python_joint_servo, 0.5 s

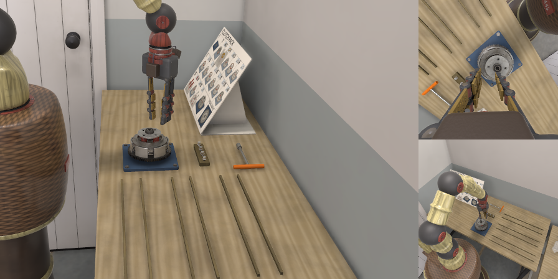R joints -7 -5 48 102 1 34 128, 459 59 969, 0 1 -100, -86 52 1, 33. Torso joints 279. Base. Camera 469 -1273 1544, 10 89 -44, 100 -8 6
arm.servo_j([-0.129, -0.082, 0.845, 1.784, 0.014, 0.597, 2.230])
arm.gripper.move(0.033)
torso.move(0.279)
base.move(0.000, 0.000, 0.000)

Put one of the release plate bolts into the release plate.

arm.servo_j([-0.056, 0.221, 0.816, 1.494, 0.006, 0.608, 1.661])
arm.gripper.move(0.022)
